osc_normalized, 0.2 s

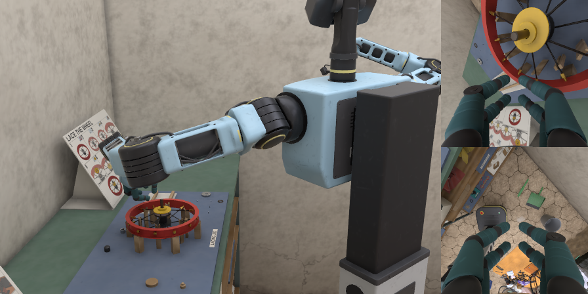R 333 -340 333, 0 0 -100, 1 -100 0, 13, tips 19 -14 131, 19 15 131, -19 15 131, -19 -14 131. L 514 320 137, 29 -52 -81, -7 83 -56, 12, tips 18 14 131, 19 -15 131, -19 -13 131, -19 14 130. Base. Camera -688 904 683, 77 -56 -30, -59 -81 -2

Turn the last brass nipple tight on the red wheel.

[0.000, 0.000, 0.000, 0.000, 0.000, 0.000, 0.77, 0.000, 0.000, 0.000, 0.000, 0.000, 0.000, 0.000, 0.000, 0.000, 0.000, 0.000, 0.000, -0.023, -0.147, 0.001, 0.341, -0.117, -0.428, 0.77, 0.000, 0.007, 0.006, 0.000, 0.000, 0.000, 0.000, 0.000, 0.000, 0.000, 0.007, 0.006, 0.000, 0.000, 0.000]
